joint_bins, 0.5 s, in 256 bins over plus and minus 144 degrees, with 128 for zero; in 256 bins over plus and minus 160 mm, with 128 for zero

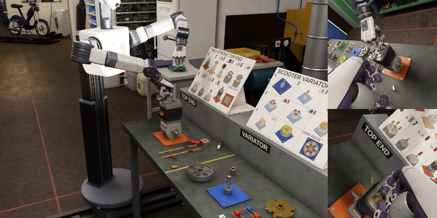R joints 104 48 -116 99 120 -41 -39, 539 -147 217, 0 0 -100, 28 96 0, 2, tips 18 35 106, 19 58 108, 6 45 63, -10 42 57, -22 42 52. L joints 119 48 -114 113 117 -45 -17, 479 97 323, 0 0 -100, -31 95 0, 15, tips 17 -26 106, 17 -68 107, 6 -43 74, -10 -40 66, -22 -40 59. Torso joints 803. Base. Camera 1370 -1501 787, -49 79 -36, 85 52 -1

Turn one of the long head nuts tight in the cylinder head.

137 126 117 138 94 135 184 0 128 128 128 128 128 128 128 128 128 128 129 128 128 128 127 128 128 128 128 128 128 128 39 128 128 128 128 128 128 128 128 128 128 128 128 128 128 128 128 128 128 128
